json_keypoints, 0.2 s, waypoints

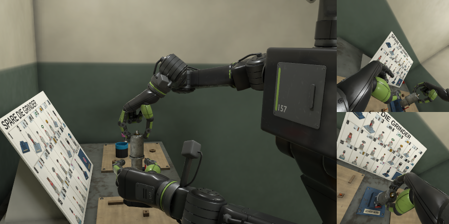R 435 -266 157, -1 0 -100, 91 -41 -1, 35, tips 15 20 124, 24 70 125, 7 71 125, -10 41 66, -21 39 60. L 499 -25 162, -18 -98 0, -98 18 0, 25, tips 15 -19 124, 15 -74 125, 7 -43 74, -10 -40 66, -21 -39 59. Base. Camera 651 616 415, -33 -92 -20, -94 33 2
{"right": {"points": [436.5, -266.1, 276.6, 410.4, -254.6, 156.9, 460.5, -277.4, 156.4], "thumb": [15.0, 20.4, 124.3], "index": [23.6, 70.3, 125.5], "middle": [6.7, 70.7, 125.3], "ring": [-9.5, 40.7, 65.6], "little": [-21.4, 39.5, 59.6]}, "left": {"points": [520.8, 92.5, 161.8, 476.7, -21.3, 162.2, 520.6, -29.6, 162.1], "thumb": [15.0, -19.2, 124.3], "index": [14.8, -74.4, 125.4], "middle": [6.6, -43.2, 73.9], "ring": [-9.9, -39.9, 65.9], "little": [-21.2, -39.4, 59.1]}, "base": [0.0, 0.0, 0.000]}

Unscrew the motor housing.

{"right": {"points": [436.3, -265.9, 276.5, 418.0, -258.0, 156.6, 452.5, -273.7, 156.3], "thumb": [16.0, 36.9, 121.4], "index": [22.6, 64.2, 124.5], "middle": [5.7, 61.0, 123.2], "ring": [-9.5, 40.7, 62.7], "little": [-21.4, 39.5, 57.6]}, "left": {"points": [520.8, 92.6, 161.9, 476.8, -21.3, 162.2, 520.5, -29.4, 162.1], "thumb": [14.9, -18.5, 124.3], "index": [14.9, -75.0, 125.6], "middle": [6.6, -43.2, 74.0], "ring": [-9.9, -39.8, 65.9], "little": [-20.9, -39.5, 59.1]}}
